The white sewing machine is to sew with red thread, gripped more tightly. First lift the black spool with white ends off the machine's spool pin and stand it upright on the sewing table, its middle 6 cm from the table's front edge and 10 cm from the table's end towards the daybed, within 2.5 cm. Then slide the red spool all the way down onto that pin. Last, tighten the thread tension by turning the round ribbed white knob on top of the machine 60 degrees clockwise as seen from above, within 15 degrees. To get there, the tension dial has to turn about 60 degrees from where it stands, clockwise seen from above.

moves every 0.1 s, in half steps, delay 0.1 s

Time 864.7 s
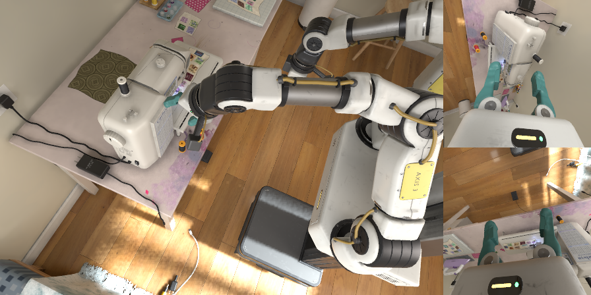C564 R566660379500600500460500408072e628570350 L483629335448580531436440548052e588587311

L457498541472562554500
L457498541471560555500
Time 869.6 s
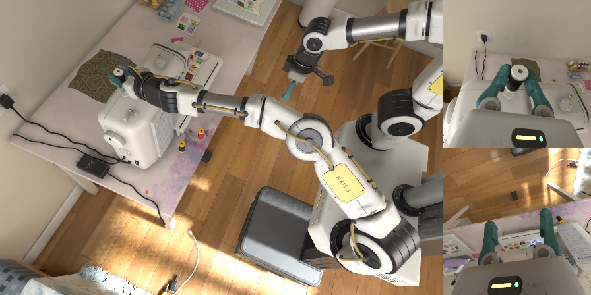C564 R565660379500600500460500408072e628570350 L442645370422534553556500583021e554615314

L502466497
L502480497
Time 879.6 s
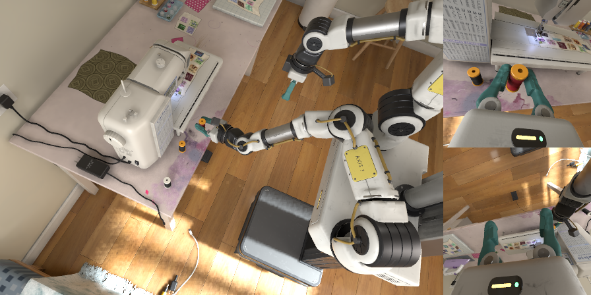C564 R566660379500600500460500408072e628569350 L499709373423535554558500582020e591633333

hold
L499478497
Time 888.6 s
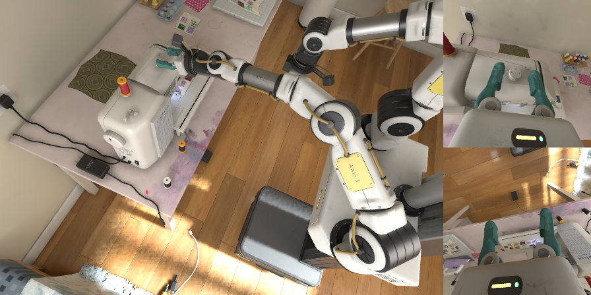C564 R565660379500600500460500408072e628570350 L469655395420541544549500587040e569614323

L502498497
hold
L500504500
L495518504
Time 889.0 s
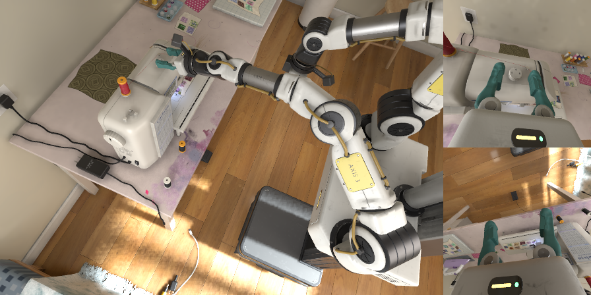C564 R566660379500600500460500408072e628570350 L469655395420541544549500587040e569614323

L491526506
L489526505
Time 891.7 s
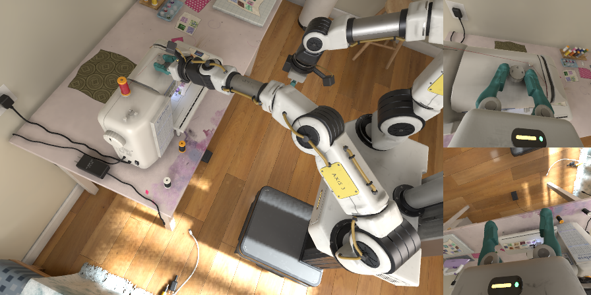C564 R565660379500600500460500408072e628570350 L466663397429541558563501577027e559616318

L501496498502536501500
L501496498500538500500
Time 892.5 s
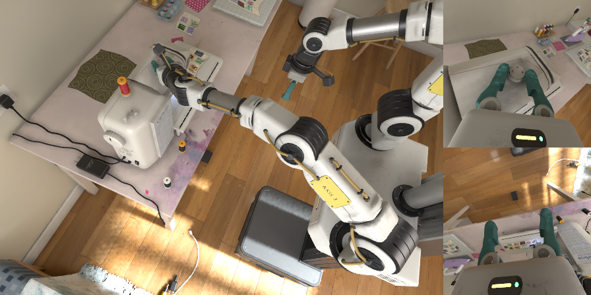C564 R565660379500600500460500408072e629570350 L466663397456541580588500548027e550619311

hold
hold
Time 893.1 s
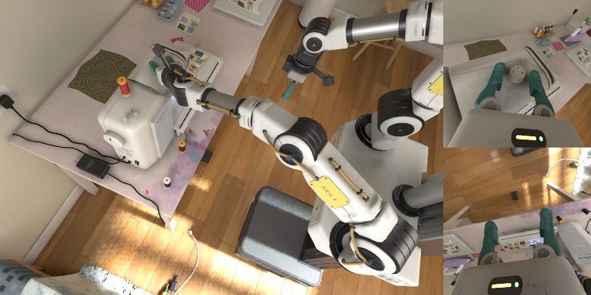C564 R565660379500600500460500408072e629570350 L466662398452541578585500553039e551618312

L502498497500466500500
L502500497500464500500
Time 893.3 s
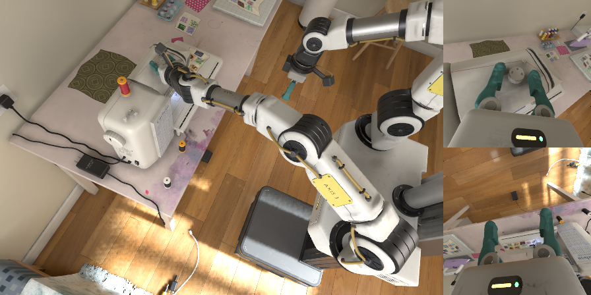C564 R566660379500600500460500408072e629570350 L466662398443541571578500562039e554616313

L501500496500462500500
L501500496500462500500
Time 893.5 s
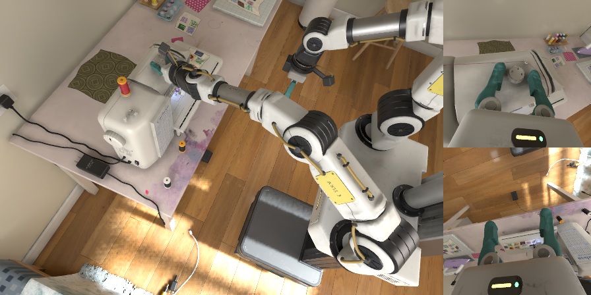C564 R565660379500600500460500408072e628570350 L466662398434541563570500572039e557616316

L502498497500464500500
L505498496500466500500
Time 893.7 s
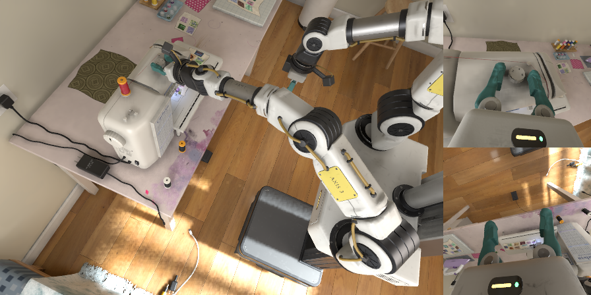C564 R566660379500600500460500408072e628570350 L466662398427541555560500580039e559617318

L503498495500472500500e513520516
L502498497500482500500
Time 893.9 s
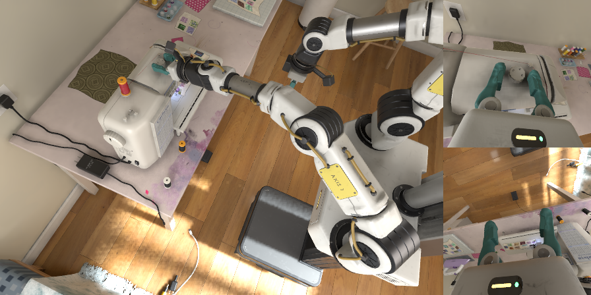C564 R565660379500600500460500408072e628570350 L466662397423541548553500585039e560619319

hold
L502498497
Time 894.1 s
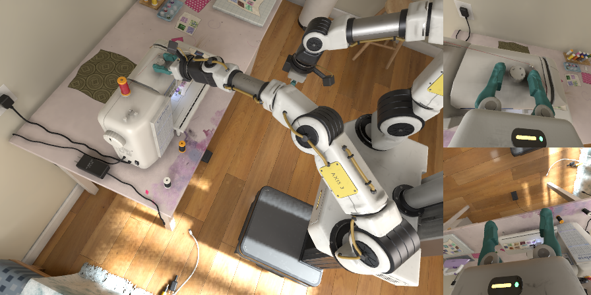C564 R566660379500600500460500408072e628570350 L466662397420541544549500587039e561620320

L502498497502500501482
hold
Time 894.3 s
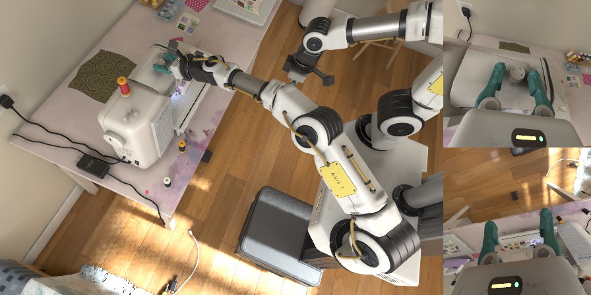C564 R565660379500600500460500408072e628570350 L466662397420541544548500588039e561620320

hold
hold
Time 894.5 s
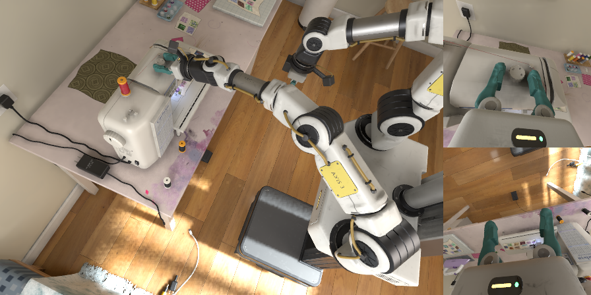C564 R566660379500600500460500408072e629570350 L466662397420541544548500587027e561620320

hold
hold
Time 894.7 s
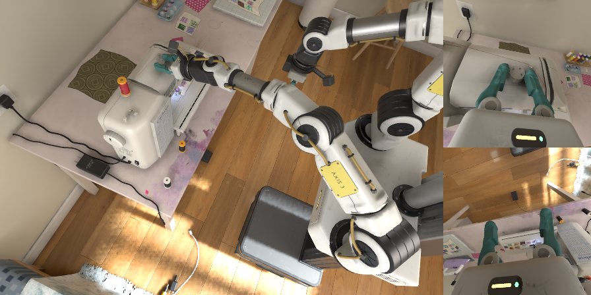C564 R566660379500600500460500408072e628570350 L466662397420541544548500588027e561620320

hold
L502498497500510500490
L501498498500520500500
L501498498500528500500
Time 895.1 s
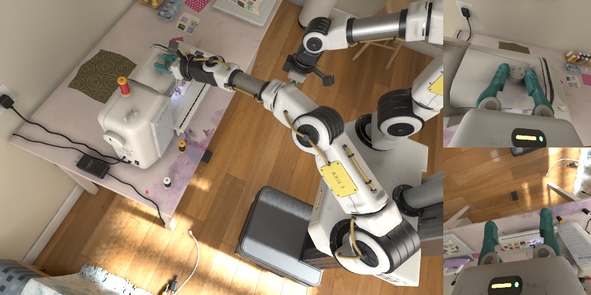C564 R566660379500600500460500408072e628570350 L466662397422541548552500585027e561618320

L499498497500534500500
L501498498500536500500
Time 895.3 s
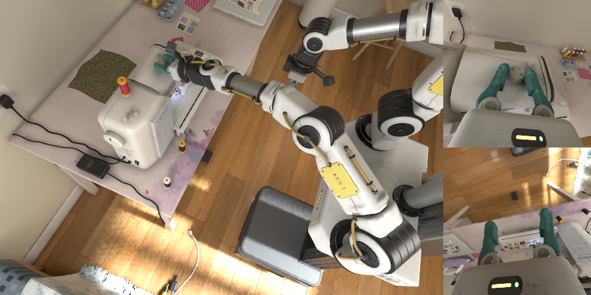C564 R566660379500600500460500408072e628570350 L466662397429541558563500578027e559617318

L501498498500538500500
L501498498502538501500
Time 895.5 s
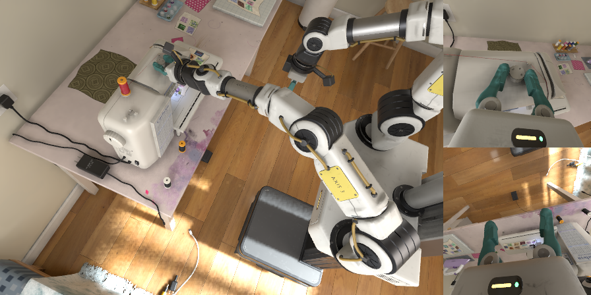C564 R566660379500600500460500408072e628570350 L466662397435541564570500571026e554615314

L501498498502538501500
L501498498500534500500
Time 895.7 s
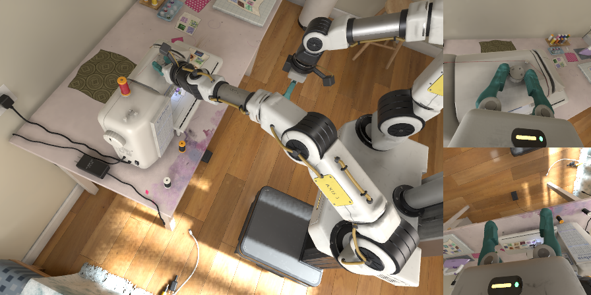C564 R565660379500600500460500408072e628570350 L466662397444540572579501561026e551616311

L501498498500528500500
L501498498500516500500
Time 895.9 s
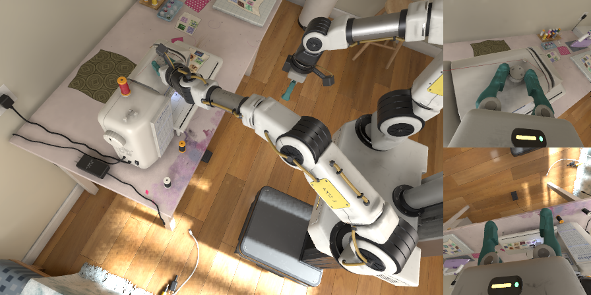C564 R565660379500600500460500408072e628570350 L466662397453541578586500552026e549618310

hold
hold
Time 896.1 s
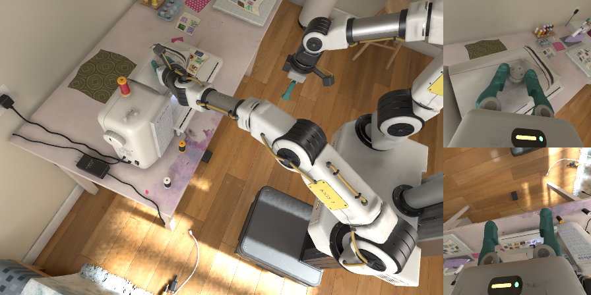C564 R565660379500600500460500408072e628570350 L466662397456541580588500548026e549618310

L501498498500502500520
hold
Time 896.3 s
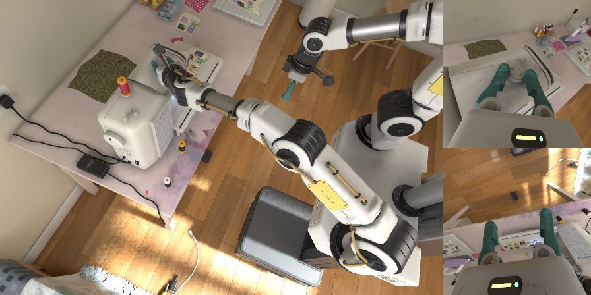C564 R566660379500600500460500408072e628570350 L466662397456541580588500548026e549619309

hold
hold
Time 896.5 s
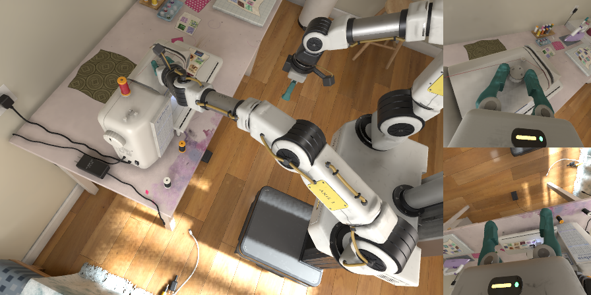C564 R566660379500600500460500408072e628570350 L466662397457541580588500547028e549619309

hold
hold
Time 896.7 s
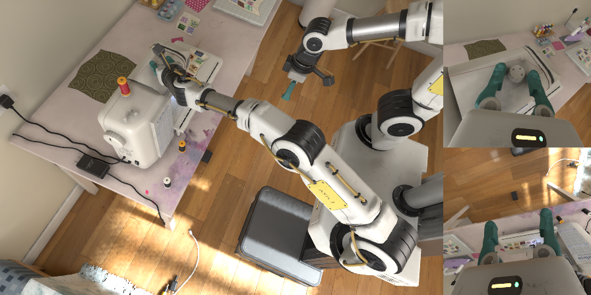C564 R565660379500600500460500408072e628570350 L466663398457541580588500547046e549619310

L504494498
L508480491
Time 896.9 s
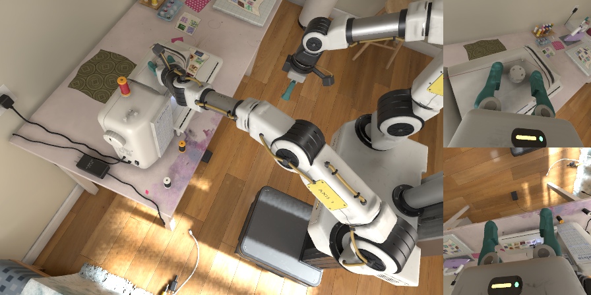C564 R565660379500600500460500408072e629570350 L466662398457541580588500547046e549619309

L513462482500500500526
L522438469
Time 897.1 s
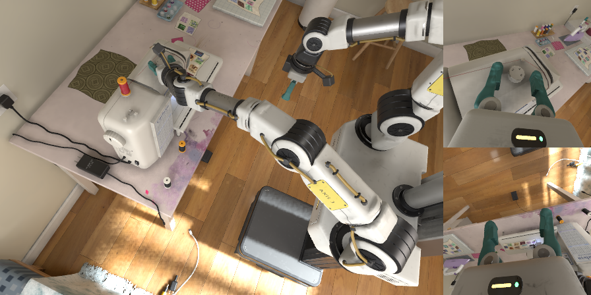C564 R565660379500600500460500408072e629570350 L467660397457541580588501547046e550615309

L533418460
L544412455
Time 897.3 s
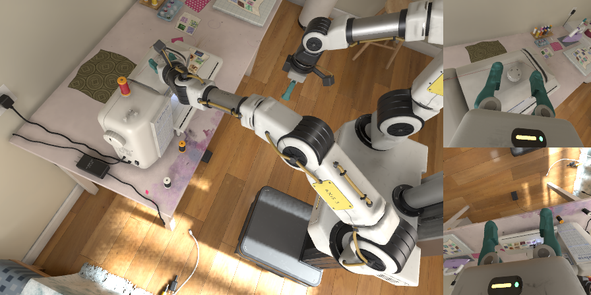C564 R565660379500600500460500408072e629570350 L469654394457541580588500547056e553606306

L551418455
L542438464
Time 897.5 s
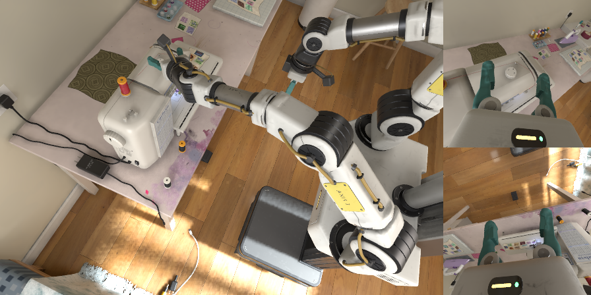C564 R566660379500600500460500408072e628570350 L473645389457541580588500547072e557596302

L530456475
L516478487
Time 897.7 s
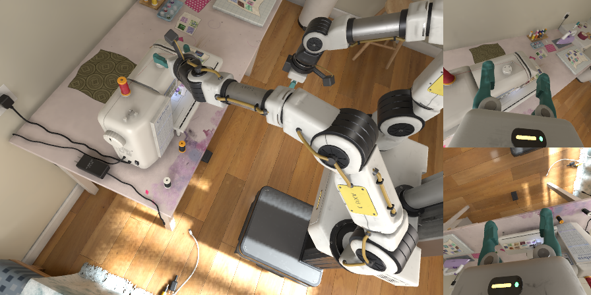C564 R566659379500600500460500408072e628570350 L477639386457541580588501547072e560592300

hold
hold
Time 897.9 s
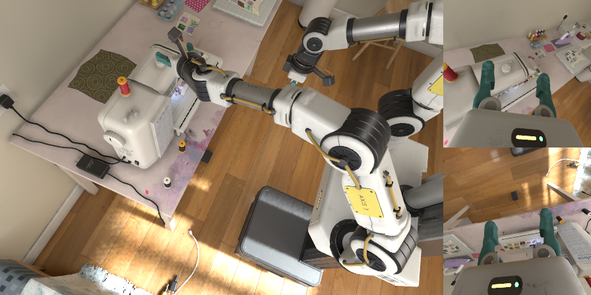C564 R565660379500600500460500408072e628570350 L479637385457541580588500547072e561591299

hold
L502498497
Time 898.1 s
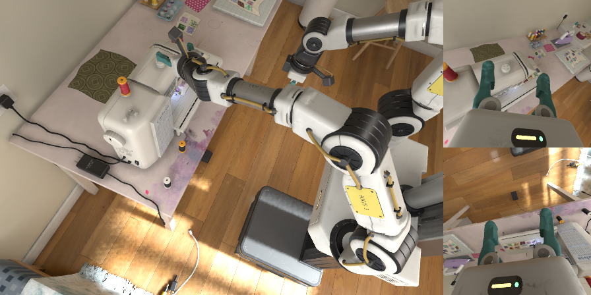C564 R565660379500600500460500408072e628570350 L479637385457541580588500547072e561591299

hold
hold
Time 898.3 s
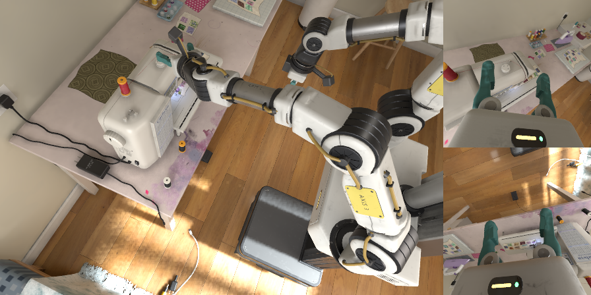C564 R565660379500600500460500408072e628570350 L479637385457541580588500547072e561591299

hold
hold
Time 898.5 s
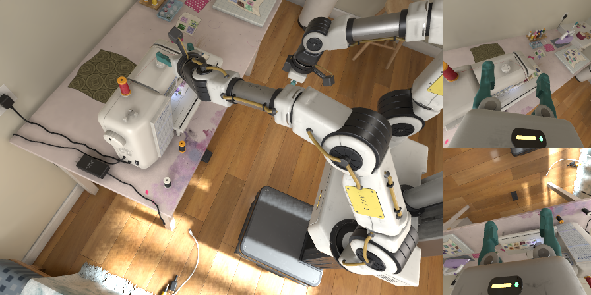C564 R565660379500600500460500408072e628570350 L479637385457541580588500547072e561591299

hold
hold
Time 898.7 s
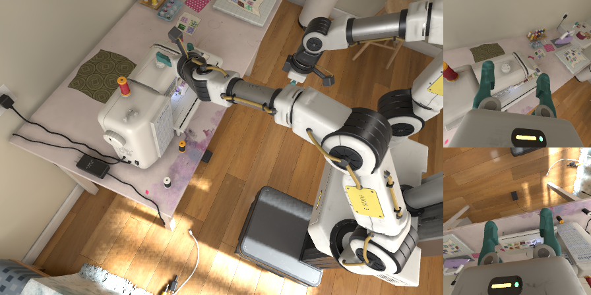C564 R565660379500600500460500408072e628570350 L479637385457541580588500547072e561591299

done
